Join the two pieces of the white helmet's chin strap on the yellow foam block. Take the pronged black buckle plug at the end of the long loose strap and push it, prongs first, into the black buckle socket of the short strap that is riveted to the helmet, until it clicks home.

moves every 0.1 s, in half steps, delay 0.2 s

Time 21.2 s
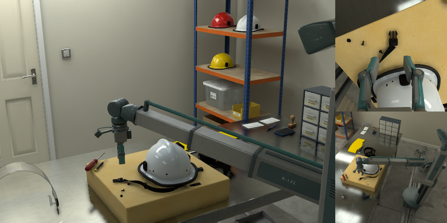C518 R448689662500600500479500598048e469636649

hold
R500504500
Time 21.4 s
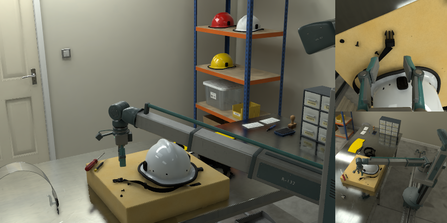C518 R448693664500600500479500598048e469640652

hold
hold
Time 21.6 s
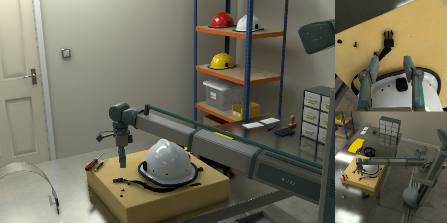C518 R448694665500600500480500598048e469641652

R499502499500500500491
R494512497
R492528494499500499500
R486550491
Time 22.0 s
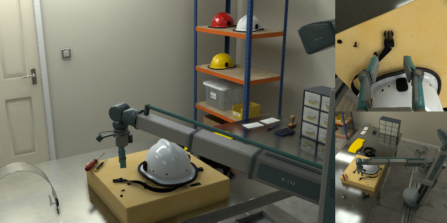C518 R448694665500600500480500598048e469641652

R486566491
R488570492
